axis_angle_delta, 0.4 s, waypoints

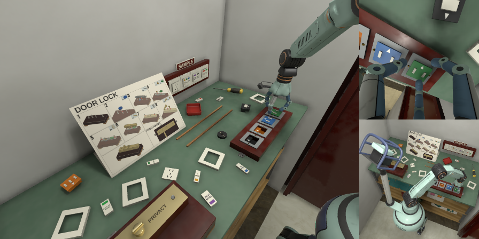R 417 -329 66, 3 2 -100, 9 -100 -1, 59, tips 0 -37 146, 32 18 146, -33 19 146. Base. Camera 160 465 547, 64 -48 -60, -63 -77 -6

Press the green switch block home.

position: 1.5 1.0 -2.0; rotation: 0.53 -0.84 0.00 2.1; gripper: 6.0; thumb: 0.0 0.0 0.0; index: 0.1 0.1 0.1; middle: 0.0 0.0 0.0
